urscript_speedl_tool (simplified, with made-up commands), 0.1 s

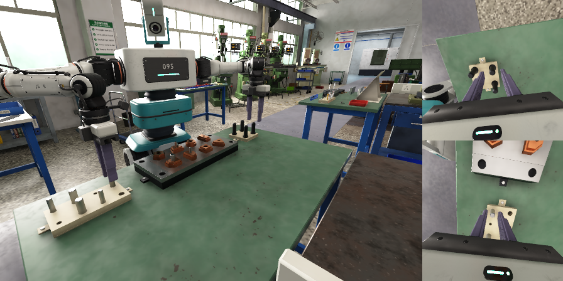R -310 303 516, 0 100 0, 73 0 -68, 30. L 216 264 986, 0 100 0, 73 0 -68, 48. Base. Camera 1184, -1 36 93, 100 2 0

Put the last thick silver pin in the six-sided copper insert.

right: speedl(in_tool([0.000, -0.005, 0.019, 0.01, 0.02, 0.00]), a=5)
right: rq_move(195)
left: speedl(in_tool([0.000, 0.000, 0.000, 0.00, 0.00, 0.00]), a=5)
left: rq_move(160)
set_base([0.000, 0.000, 0.00])
